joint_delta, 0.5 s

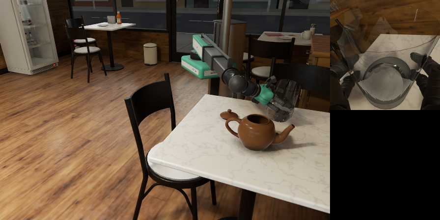R joints -74 186 200 66 -97 14, 66 866 864, -90 13 -41, 26 93 -27, 91, tips 18 -54 147, 18 53 147, -18 57 147, -18 -56 147. Torso joints 634. Camera 891 1688 1332, -29 -86 -43, -95 33 -2

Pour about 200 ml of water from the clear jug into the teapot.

R543506505536481695485t500531497i500452491m500453494r500547494
